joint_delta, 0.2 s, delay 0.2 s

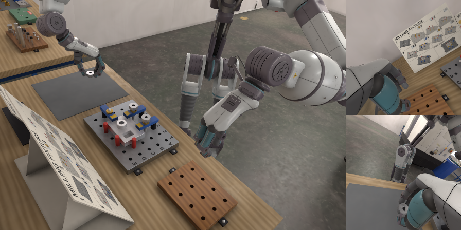R joints 38 112 -79 116 135 -56 -130, 175 -562 89, -1 1 -100, -24 97 1, 25, tips 22 36 153, 33 80 155, 9 81 154. L joints 69 25 -61 103 53 -75 22, 666 -85 226, 0 0 -100, -71 71 0, 28, tips 22 -34 153, 34 -82 155, 9 -82 154. Torso joints 562. Camera 1188 -231 755, -76 4 -64, -4 99 12

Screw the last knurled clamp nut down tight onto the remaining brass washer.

R507442602510468475644485t502516496i499492498m500492497 L500500500500500500500499t500500500i500500500m500500500
